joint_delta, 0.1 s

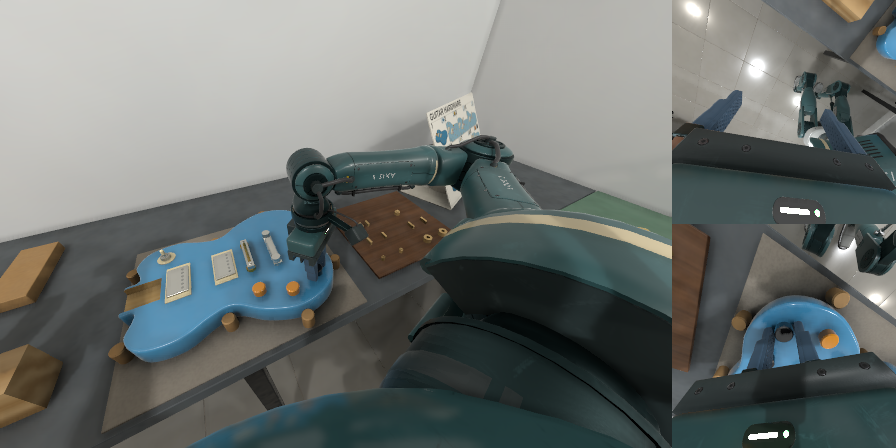R joints 83 66 -80 131 -90 94 38, 340 -239 56, 1 1 -100, -45 89 0, 29. L joints 19 137 7 106 142 -101 16, 280 369 339, 0 0 -100, 0 -100 0, 110. Torso joints 338. Base. Head -43 39. Camera 92 -59 419, 56 -53 -63, -69 -73 0

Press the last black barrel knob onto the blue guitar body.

R502499501499503502499510 L500500500501500501500500 E500500
